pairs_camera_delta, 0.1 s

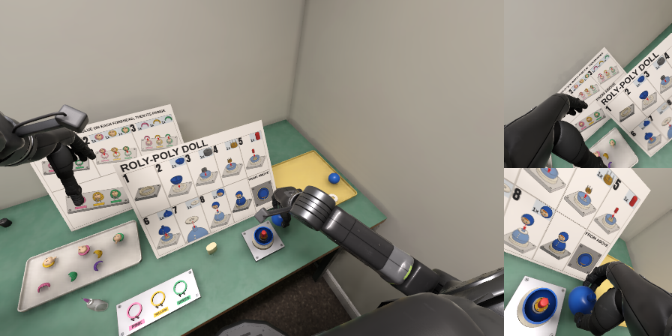R 86 139 671, -1 67 74, -20 -73 66, 43, tips 15 17 124, 24 75 125, 5 75 125, -10 43 56, -22 42 51. L -327 14 437, 0 68 74, 32 70 -64, 96, tips 15 12 123, 21 -106 124, 4 -106 125, -13 -107 122, -28 -104 102. Base. Camera 674, 0 -68 -74

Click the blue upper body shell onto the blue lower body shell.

R: position x=-34 y=+19 z=-20 rotation rx=-0.6 ry=+11.1 rz=+11.3 grip=-15 thumb thumb_x=+1 thumb_y=+23 thumb_z=-5 index index_x=-1 index_y=-12 index_z=-2 middle middle_x=+0 middle_y=-12 middle_z=-3 ring ring_x=+0 ring_y=+0 ring_z=+0 little little_x=+1 little_y=-1 little_z=+0 | L: position x=+0 y=+0 z=+0 | base forward=+0 left=+0 turn_left=+0.0
